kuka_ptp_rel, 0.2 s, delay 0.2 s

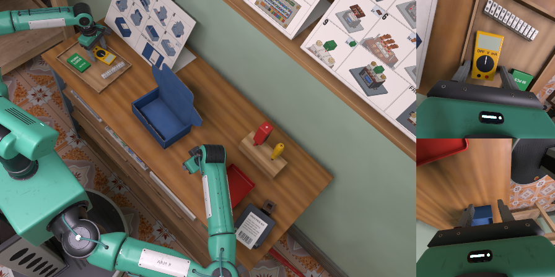R joints 99 59 -93 115 -72 75 -35, 518 -214 130, 0 34 -94, -100 0 0, 56. L joints 77 74 -81 98 94 -79 -47, 561 462 25, 8 -19 -98, -94 -35 -1, 71. Torso joints 536. Base. Camera 79 -548 1446, 37 25 -89, 75 -65 13

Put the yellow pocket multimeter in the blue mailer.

L: PTP_REL {A1 -0.03, A2 -0.06, A3 -0.02, A4 -0.12, A5 0.06, A6 -0.01, A7 -0.07}
L: GRIP(43.6)
